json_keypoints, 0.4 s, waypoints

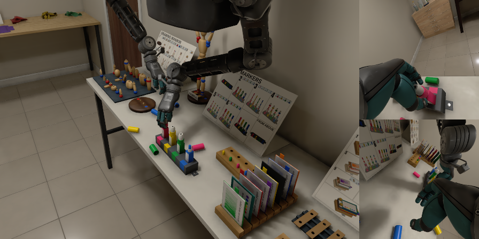R -80 -271 961, 0 0 -100, 26 96 0, 40, tips 15 19 124, 24 74 125, 6 75 125, -10 40 66. L 47 -78 917, 1 0 -100, -89 -45 -1, 33, tips 15 -23 124, 23 -71 125, 6 -71 125, -10 -40 66. Base. Camera 683 706 1585, -57 -62 -54, -74 67 1
{"right": {"points": [-80.2, -270.8, 1081.0, -88.2, -300.0, 961.1, -72.3, -241.8, 961.0], "thumb": [15.1, 19.1, 124.1], "index": [23.7, 74.4, 125.3], "middle": [6.3, 74.6, 125.1], "ring": [-9.8, 39.9, 65.8]}, "left": {"points": [46.0, -78.0, 1036.7, 23.0, -89.9, 916.5, 70.7, -65.9, 916.9], "thumb": [15.2, -22.6, 124.1], "index": [23.5, -71.1, 125.1], "middle": [6.2, -70.9, 125.2], "ring": [-9.7, -39.9, 65.6]}, "base": [0.0, 0.0, 0.000]}

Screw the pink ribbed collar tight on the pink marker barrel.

{"right": {"points": [-80.2, -270.6, 1081.1, -88.3, -300.0, 961.2, -72.4, -241.5, 961.1], "thumb": [14.8, 19.4, 124.0], "index": [23.7, 75.3, 125.4], "middle": [6.3, 74.5, 125.1], "ring": [-9.9, 40.7, 65.0]}, "left": {"points": [45.8, -78.9, 1036.4, 22.9, -89.7, 916.3, 69.5, -67.7, 916.5], "thumb": [15.2, -24.6, 124.1], "index": [23.5, -69.0, 125.1], "middle": [6.2, -68.4, 125.2], "ring": [-9.7, -39.9, 65.7]}}
